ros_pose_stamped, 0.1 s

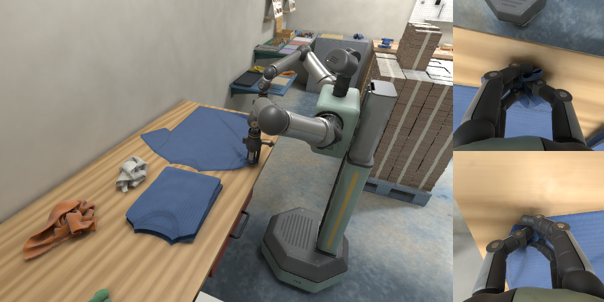R 463 -209 878, -1 6 -100, -8 100 6, 0, tips 0 0 139, 23 -3 140, 0 17 147, -23 1 142. L 370 230 877, 0 -7 -100, -10 99 -7, 1, tips 0 3 140, 23 -3 143, 0 -16 146, -23 -4 143. Base. Camera 102 1263 1635, 31 -77 -55, -92 -39 3
right_pose: {position: {x: 0.4628, y: -0.2087, z: 0.8780}, orientation: {x: 0.038, y: -0.999, z: -0.030, w: 0.002}}
right_gripper: {position: 0.0000}
right_thumb: {thumb_x: 0.0000, thumb_y: 0.0000, thumb_z: 0.1388}
right_index: {index_x: 0.0230, index_y: -0.0031, index_z: 0.1399}
right_middle: {middle_x: 0.0000, middle_y: 0.0166, middle_z: 0.1466}
right_ring: {ring_x: -0.0230, ring_y: 0.0014, ring_z: 0.1422}
left_pose: {position: {x: 0.3701, y: 0.2296, z: 0.8773}, orientation: {x: 0.051, y: -0.998, z: 0.036, w: 0.001}}
left_gripper: {position: 0.0011}
left_thumb: {thumb_x: 0.0000, thumb_y: 0.0031, thumb_z: 0.1400}
left_index: {index_x: 0.0230, index_y: -0.0031, index_z: 0.1428}
left_middle: {middle_x: 0.0000, middle_y: -0.0157, middle_z: 0.1462}
left_ring: {ring_x: -0.0230, ring_y: -0.0035, ring_z: 0.1430}
base: {forward: 0.0000, left: 0.0000, turn_left: 0.000}

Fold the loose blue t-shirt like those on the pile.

right_pose: {position: {x: 0.4628, y: -0.2089, z: 0.8759}, orientation: {x: 0.038, y: -0.999, z: -0.029, w: 0.002}}
right_thumb: {thumb_x: 0.0000, thumb_y: 0.0161, thumb_z: 0.1286}
right_index: {index_x: 0.0230, index_y: -0.0036, index_z: 0.1398}
right_middle: {middle_x: 0.0000, middle_y: -0.0049, middle_z: 0.1389}
right_ring: {ring_x: -0.0230, ring_y: -0.0046, ring_z: 0.1391}
left_pose: {position: {x: 0.3701, y: 0.2295, z: 0.8752}, orientation: {x: 0.052, y: -0.998, z: 0.035, w: 0.002}}
left_gripper: {position: 0.0000}
left_thumb: {thumb_x: 0.0000, thumb_y: -0.0144, thumb_z: 0.1294}
left_index: {index_x: 0.0230, index_y: 0.0027, index_z: 0.1398}
left_middle: {middle_x: 0.0000, middle_y: 0.0037, middle_z: 0.1390}
left_ring: {ring_x: -0.0230, ring_y: 0.0032, ring_z: 0.1399}
base: {forward: -0.0001, left: 0.0000, turn_left: 0.000}
